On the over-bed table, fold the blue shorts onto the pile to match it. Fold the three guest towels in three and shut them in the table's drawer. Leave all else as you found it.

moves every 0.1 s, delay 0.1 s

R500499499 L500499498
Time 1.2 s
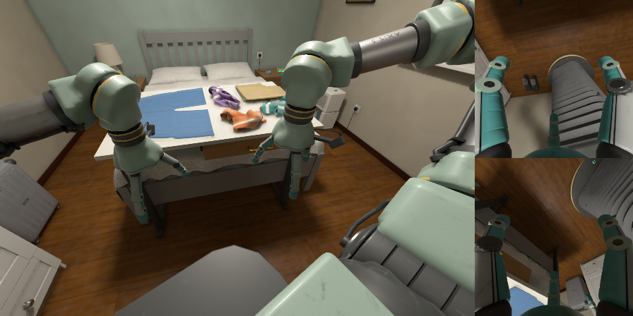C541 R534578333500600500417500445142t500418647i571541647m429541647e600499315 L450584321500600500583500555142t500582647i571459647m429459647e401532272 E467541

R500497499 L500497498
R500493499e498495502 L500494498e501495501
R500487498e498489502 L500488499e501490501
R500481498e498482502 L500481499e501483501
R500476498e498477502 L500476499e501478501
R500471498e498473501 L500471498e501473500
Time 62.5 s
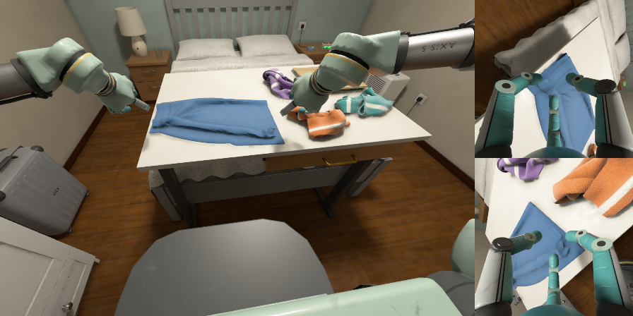C548 R548569372490577563511563423045t500470647i526515647m474515647e614510302 L419571378490573568489432572044t500530646i525485646m474485647e381528282 E492548

R519472506495499499500 L487480497496500500500
R511483504 L492488499
hold
hold
hold
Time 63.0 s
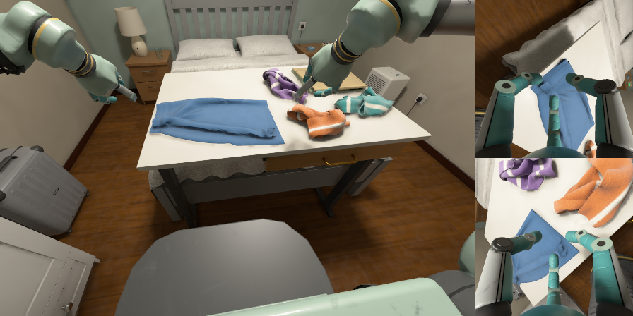C548 R556559375490582557512558419045t500470647i526515647m474515647e617507298 L413563377491577563489436576044t500530646i525485646m474485647e381523280 E492548

R494500501500501500500t500496500i504502500m496502500 L505498502500500500500t500504500i505498500m496498500
R488500504499502500500t500488500i511506500m489506500 L511499507499501500500t500513500i512494500m489493500
R478502509498503500500t500480500i518510500m482510500 L518500514498502500500t500520500i518490500m482490500
R472503512498503500500t500475500i522513500m478513500 L523501518497503500500t500525500i522487500m478487500
R469505513498504500500t500474500i524514500m476514500 L525502520496503500500t500526500i524486500m476486500
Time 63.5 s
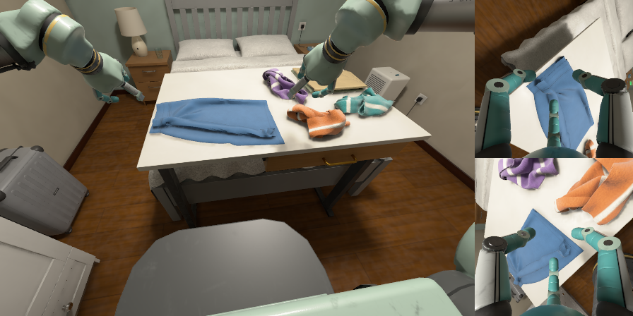C548 R551559377492582556510557418073t500454647i538522647m462522647e613506300 L417564380491578562490437577074t500546647i538478647m462478647e383523283 E492548

R469506512498504500500t500478500i521513500m479512500 L525502519496504500500t500524500i521488500m479488500
R470506511498504500500t500485499i514508499 L524503517497504500500m486492499
R471506510498503500500m493504499 L523504516497504500500
R473507509498503500500 L522505515497504500500
R475509508498503500500 L521506514497503500500
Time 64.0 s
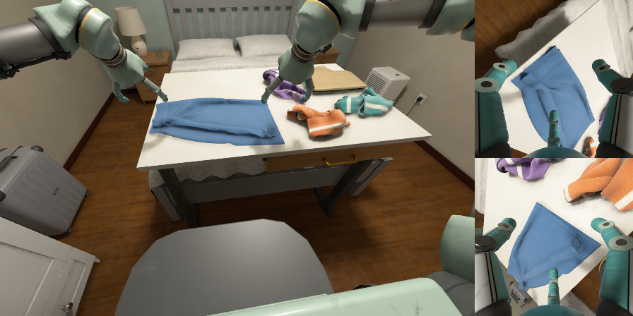C548 R538562382495584553506554416129t500427646i563536647m437536647e599504310 L428566388495581558494442581129t500574647i562464647m437464647e393522293 E492548

R476510508498504500500 L520507513497504500500t500499500
R477510507498504500500 L519508512497504500500
R479511506498504500500 L517508511497504500500
R480511505497504500500 L515509509497503500500
R482512505497503500500e473505513 L514509508497503500500
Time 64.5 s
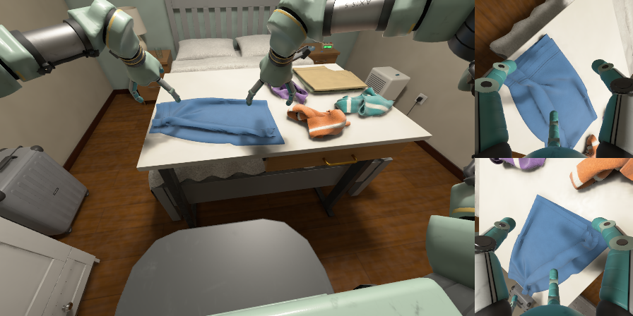C548 R528568386498586550501551414130t500427646i563536647m437536646e587505316 L437570394498584554499446584129t500573647i562464647m437464647e402524300 E492548

R483512504498503500500 L514510507496503500500
R484514503498504500500 L512511507496504500500
R485514502498504500500 L512512506496504500500
R487515502498504500500 L510512505497504500500
R489514501498503500500 L509512504497504500500
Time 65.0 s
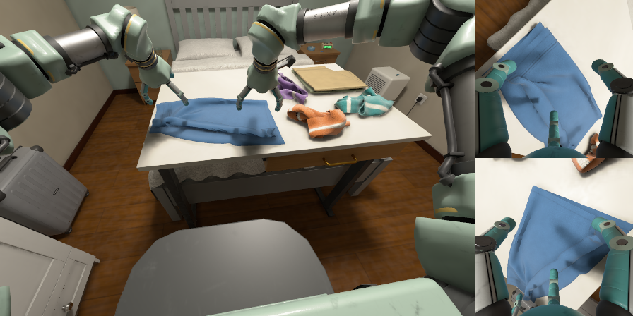C548 R520574388501588547496547412130t500427646i563536647m437536646e578507321 L442575398501587549504451587129t500573647i562464647m437464647e410527305 E492548

R490515500498504500500 L507512503497504500500
R491515499497504500500 L505512502497503500500
R493515499497504499500 L504513501497503499500
R494516498498503499500 L503514500497503500500
R495516498499502500500 L501515499498503500500
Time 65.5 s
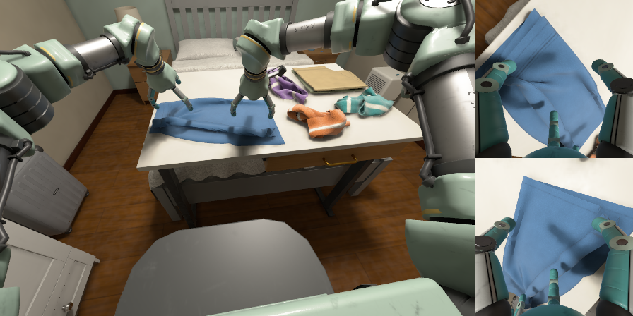C548 R516581388505590543491543410130t500427646i563536647m437536646e571511324 L445581399504590544508456589129t500573647i562464647m437464647e414530308 E492548

R496518496 L501516497498502500500
R498520495499501500500 L500519495
R499521494 L500521494
R500519494 L499519494
R501515495 L499516494
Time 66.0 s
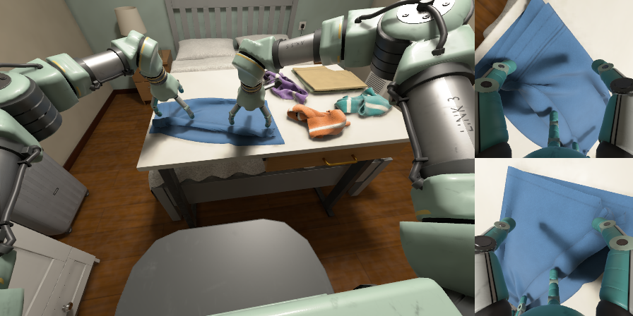C548 R515590387506591541489542410130t500427646i563536647m437536646e569515326 L445590398505591542510458590129t500573647i562464647m437464647e414535309 E492548

hold
R501503498
L501499498
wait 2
R500500496501500501500 L500500497
R499500493i500501500 L499501494
